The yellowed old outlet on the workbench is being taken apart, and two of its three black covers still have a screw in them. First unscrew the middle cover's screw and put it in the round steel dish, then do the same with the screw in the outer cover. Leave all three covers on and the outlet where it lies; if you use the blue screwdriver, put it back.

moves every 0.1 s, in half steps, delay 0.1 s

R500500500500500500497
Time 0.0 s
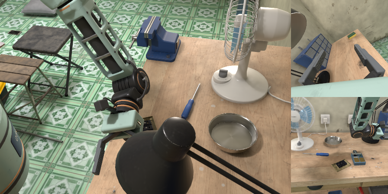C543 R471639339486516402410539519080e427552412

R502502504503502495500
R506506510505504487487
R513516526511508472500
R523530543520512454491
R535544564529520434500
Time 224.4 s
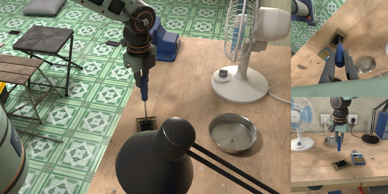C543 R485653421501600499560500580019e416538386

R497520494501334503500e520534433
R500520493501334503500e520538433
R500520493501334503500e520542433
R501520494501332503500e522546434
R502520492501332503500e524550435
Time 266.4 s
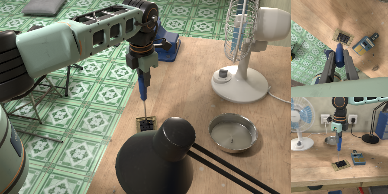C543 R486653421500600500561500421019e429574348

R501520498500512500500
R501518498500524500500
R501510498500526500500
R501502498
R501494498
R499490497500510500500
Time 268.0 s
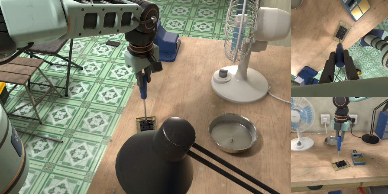C543 R486652419500600500413500451019e423556357

R493498500500660500500
R495498501500660500500e484452548
R495498501500660500500
R496498502500662500500e483458553
R496498502500662500500
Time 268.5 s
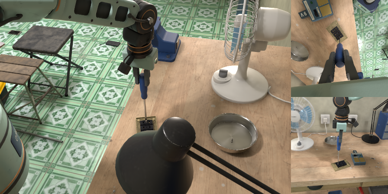C543 R485652419500600500411500546019e421548365

R497498505500660500500e485464558
R497498505500660500500
R499498506500660500500e488472558
R499496506500660500500
R501496505500660500500
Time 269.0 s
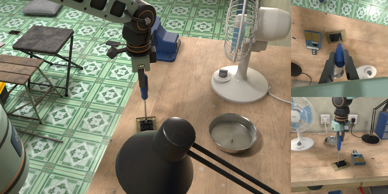C543 R484652420500600500500500600019e417541376

R502498504500660500500e490480557
R504498505500660500500
R505498503500660500500
R506498501498660499500e491490555
R506498501498660499500
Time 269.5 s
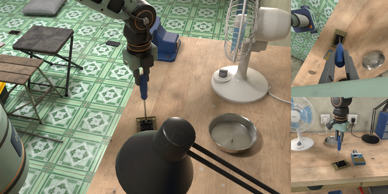C543 R485652421500600500589500545019e415537388

R505498499500652500500
R504500498500612500500
R501500498500564500500
R500508500
R500514500
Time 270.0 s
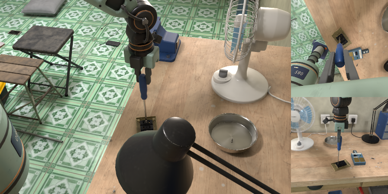C543 R486652421500600500590500457019e414536397

R500514500500502500500
hold
R498506499
hold
hold
R498512499
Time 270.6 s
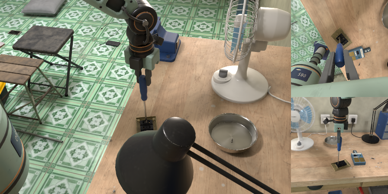C543 R486653421500600500589500455019e414536397

R500518500500492500500
R497518501500450500500e512510479
R496518500500400500500e515512462
R494518499500360500500e515514446
R494518499502342501500e516518440
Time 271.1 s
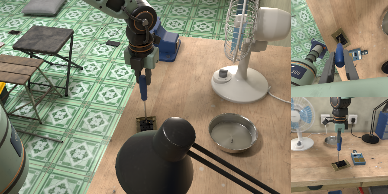C543 R486653421500600499596500473019e415536395

R493518496500336500500e517520438
R493518496499334502500
R494518494501332503500
R497518494501332503500e519530435
R498518492501332503500e520534433
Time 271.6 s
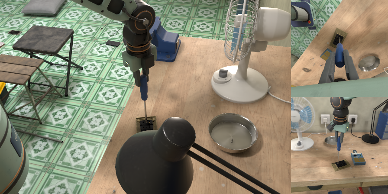C543 R485653421501600500569500573019e416538384

R498518492501334503500e521538431
R500518493499334502500e520540433
R500518493499334502500e522544434
R502518492499332502500
R502518492501332503500
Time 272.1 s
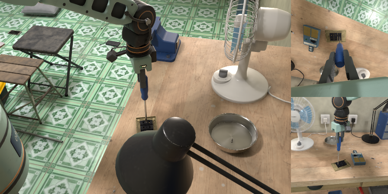C543 R484653420501600500454501589019e420546370

R504518493501332503500e523554440
R505518496499334502500e524558442
R505518496499334502500e525562445
R506520497499334502500e523562448
R505520499500334500500e522564453
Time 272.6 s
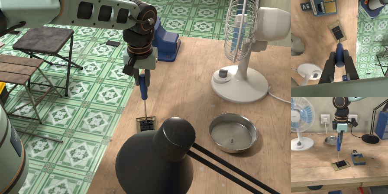C543 R485653419500600500400501508019e423553361

R505520499500332500500e522564457
R504520500500332500500e520562461
R503520502499332502500e521564464
R502520504499334502500e521562468
R502520504499334502500e519562472
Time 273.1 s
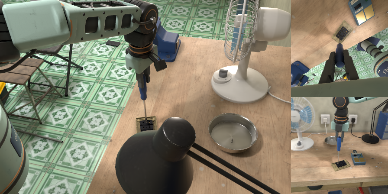C543 R486653420501600500450500414019e426563353

R501520503499334502500e518560473
R501520503502342501500e516556477
R499520502502382501500e511544481
hold
R500520500500470500500
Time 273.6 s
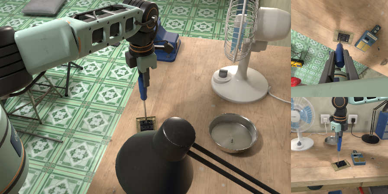C543 R486653421500600500551500414019e429573349

hold
hold
hold
hold
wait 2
R501520498500512500500
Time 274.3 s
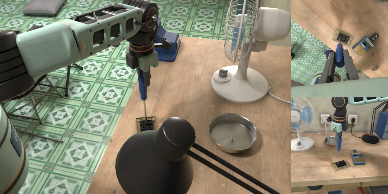C543 R486653421500600500561500421019e429574349

R502518497500524500500
R502510497500524500500
R499502497
R499494497500508500500
R499490497500512500500
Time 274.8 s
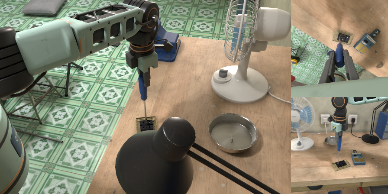C543 R486653421500600500552500414019e429572349

R500488496500550500500e495486501
R500492496500596500500e492474509
R500496496500634500500e489464515
R500498496500652500500
R499498495501658498500
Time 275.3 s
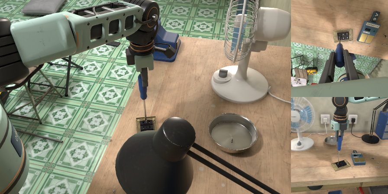C543 R486652420500600500504500400019e428569350

R497498494501660498500e482448527
R496498495500660500500
R495498497500660500500
R495498497500660500500e483448538
R494498499500660500500
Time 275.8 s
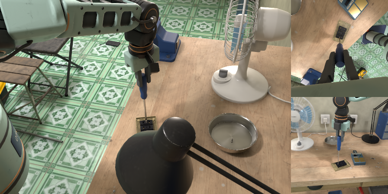C543 R486652419500600500413500450019e424558356

R494498499500662500500e482452543
R494498499500662500500
R494498503500662500500e483456550
R494498503500660500500
R495498504500660500500
